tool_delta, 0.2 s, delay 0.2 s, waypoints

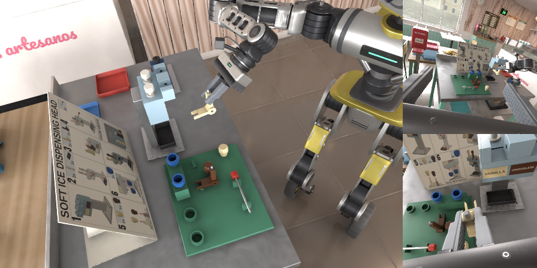R -47 613 620, -72 62 -31, -39 0 92, 15. L 517 438 273, -99 7 9, 8 -8 99, 110. Camera 833, -8 78 62, 99 11 0

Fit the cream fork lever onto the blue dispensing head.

R557545459500500500485 L500500501
